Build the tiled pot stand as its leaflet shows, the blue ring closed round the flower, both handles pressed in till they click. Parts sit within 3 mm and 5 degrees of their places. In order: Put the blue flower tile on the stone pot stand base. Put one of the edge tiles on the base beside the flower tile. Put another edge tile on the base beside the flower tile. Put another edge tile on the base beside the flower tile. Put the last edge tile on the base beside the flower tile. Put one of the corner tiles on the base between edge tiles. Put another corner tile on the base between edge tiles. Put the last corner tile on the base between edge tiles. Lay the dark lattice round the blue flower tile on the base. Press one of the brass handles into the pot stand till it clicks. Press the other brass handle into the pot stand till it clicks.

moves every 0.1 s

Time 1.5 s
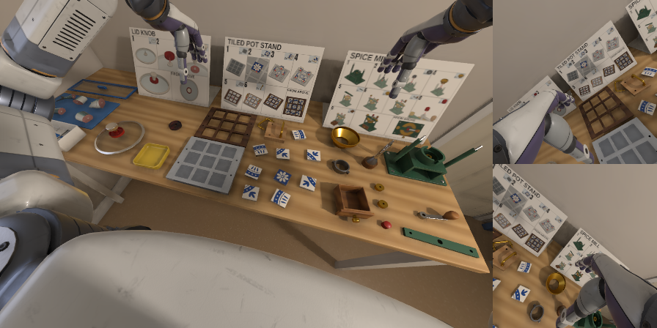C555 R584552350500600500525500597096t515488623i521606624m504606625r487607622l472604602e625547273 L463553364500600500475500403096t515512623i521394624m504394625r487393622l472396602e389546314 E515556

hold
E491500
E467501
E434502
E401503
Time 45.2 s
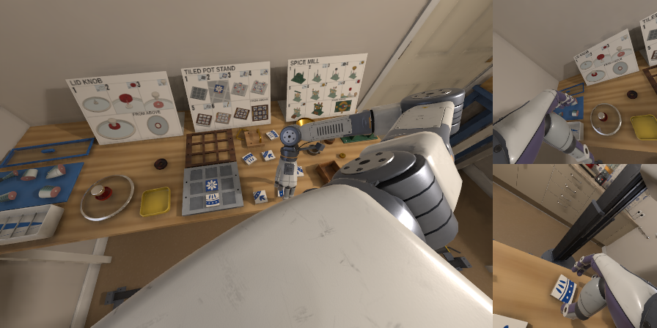C557 R539652322500600500492500400064t515507624i524587626m506587626r490540566l479539560e604563328 L375552288500600500559500419096t515512623i521394624m504394625r487393622l472396602e367545200 E465557

R499519500
R500520500
R500515501
R500508500
hold
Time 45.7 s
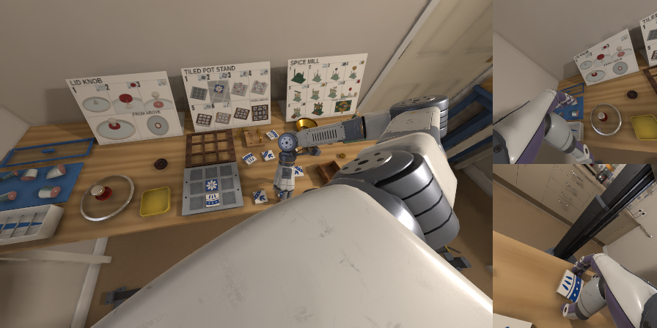C557 R539660322500600500492500400064t515507624i524587626m506587626r490540566l479539560e602568329 L375552288500600500559500419096t515512623i521394624m504394625r487393622l472396602e367545199 E465557

hold
hold
Rt500505500i500495500m500494500
Rt500511500i500489500m500488500
Rt500511500i500489500m500488500
Rt500511500i500488500m500488500
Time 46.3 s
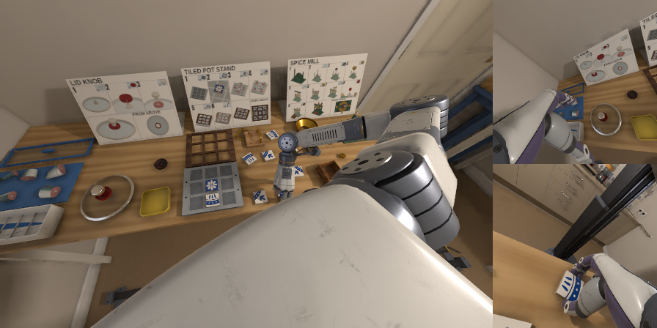C557 R539660322500600500492500400049t515514625i524578626m506578626r490540566l479539560e602568329 L375552288500600500559500419096t515512623i521394624m504394625r487393622l472396602e367545200 E465557

Rt500501500i500500499m500499500
Rt501506499i500499499m500498498r500500499l500500499
Rt501512498i499498499m500497498r500500497l500500497
Rt501512498
Rt501512499i499494500m500493499r500500497
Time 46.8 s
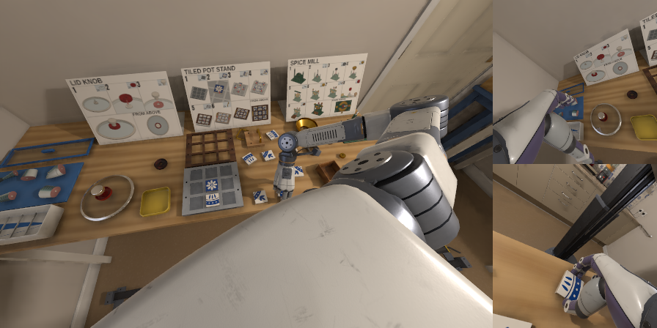C557 R539660322500600500492500400048t515515624i523578625m506578625r490540563l479540557e602568328 L375552288500600500559500419096t515512623i521394624m504394625r487393622l472396602e367545199 E465557

Ri500493500r500500497l501500498
R500498500t500511499l501501498
R500490500t500512498r500500497l501501498
R498481500r500500497l500500498
R487475501501499499500
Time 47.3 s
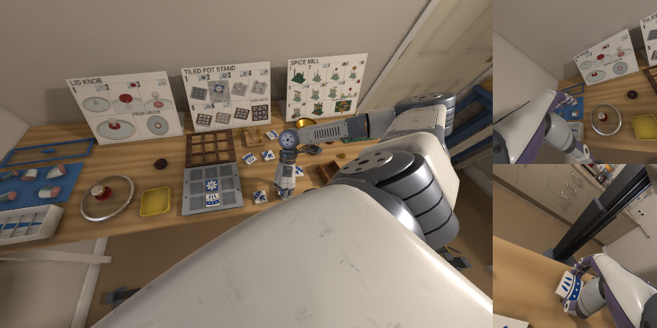C557 R538655322500600500492500400048t515515624i524577626m507577626r490540559l479540554e602566328 L375552288500600500559500419096t515512623i521394624m504394625r487393622l472396602e367545199 E465557

R474475501500498500500r500501497l500500498
R459481500500497500500
R450489501500496500500e468528519
R445495501500495500500r499501499l500501499e459532521
R445499502500495500500e454531520
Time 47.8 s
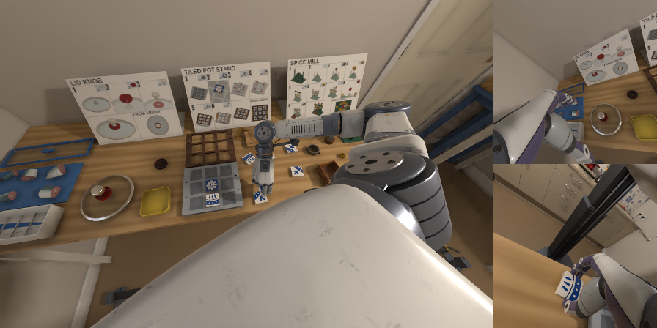C557 R515648322500600500499500400048t515515624i524577626m507577626r490541557l479541552e590576335 L375552288500600500559500419096t515512623i521394624m504394625r487393622l472396602e367545199 E465557

R445500501500496500500
R446500501500496500500r500502499l500501499
R446500501500496500500
R445500501500496500500
R445500501500496500500
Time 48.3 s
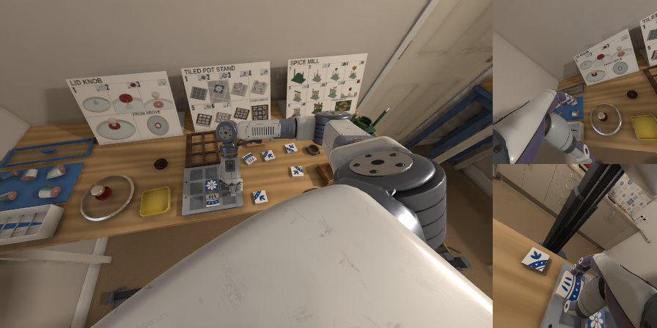C557 R486648322501600500507500400048t515515624i524577626m507577626r490543556l478542551e562589342 L375552288500600500559500419096t515512623i521394624m504394625r487393622l472396602e367544200 E465557

R446500501501495500500
R446500501501495500500
R446500501500496501500
R446503500500496501500
R449507500501496500500
